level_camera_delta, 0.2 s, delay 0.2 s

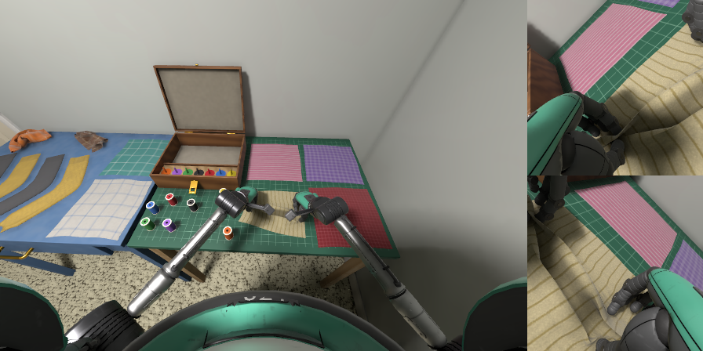R 132 597 320, -4 100 -1, -20 0 98, 41, tips 15 20 125, 20 63 122, 4 90 125, -12 86 122, -28 87 109. L -46 598 345, 3 100 1, -22 1 -97, 14, tips 17 -46 117, 21 -65 123, 4 -85 125, -13 -86 122, -27 -84 111. Base. Head 0 48. Camera 612, 0 76 65, 100 0 0

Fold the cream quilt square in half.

R501504501501500500468t502515496i500489500m500482499r500479500l500480500 L499506499499500500506t498513506i500500501m500511499r500518500l499514499 B500500500
